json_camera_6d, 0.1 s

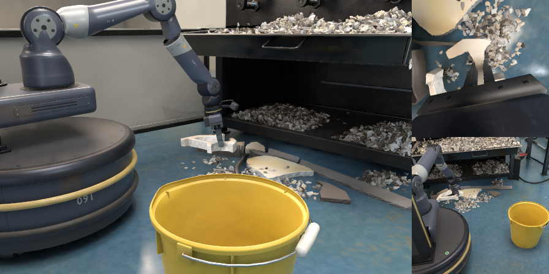R 58 23 1389, 21 94 25, -1 26 -96, 15. Camera 561, -1 -96 -29
{"arm": {"position": [0.058, 0.023, 1.389], "rotation": [0.977, -0.200, -0.069, -0.015, 0.262, -0.965], "gripper": 0.015}}

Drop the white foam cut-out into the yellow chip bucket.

{"arm": {"position": [0.062, 0.013, 1.335], "rotation": [0.974, -0.217, -0.073, -0.024, 0.220, -0.975], "gripper": 0.013}}
